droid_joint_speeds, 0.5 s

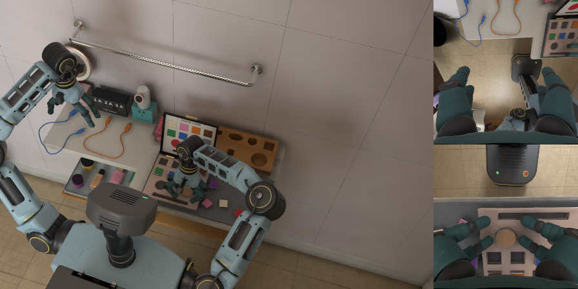R joints 118 20 -114 97 -53 80 153, 399 -41 30, -21 -1 -98, -4 100 0, 41, tips 19 -29 113, 19 29 113, -19 28 114, -19 -28 114. L joints -16 136 48 81 -46 116 -63, 393 309 321, 0 0 -100, 0 -100 0, 112, tips 19 66 131, 19 -66 131, -19 -66 131, -19 66 131. Torso joints 508. Base. Camera -403 -338 1525, 57 15 -81, 32 -94 6

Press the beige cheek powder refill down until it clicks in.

[-0.03, -0.02, 0.00, -0.06, 0.04, 0.05, -0.03, 0.86, 0.000, 0.034, -0.009, 0.000, -0.029, -0.009, 0.000, -0.026, -0.010, 0.000, 0.026, -0.010, 0.00, 0.00, 0.00, 0.00, 0.00, 0.00, 0.00, 0.00, 0.000, 0.000, 0.000, 0.000, 0.000, 0.000, 0.000, 0.000, 0.000, 0.000, 0.000, 0.000, 0.000, 0.000, 0.000, 0.000]
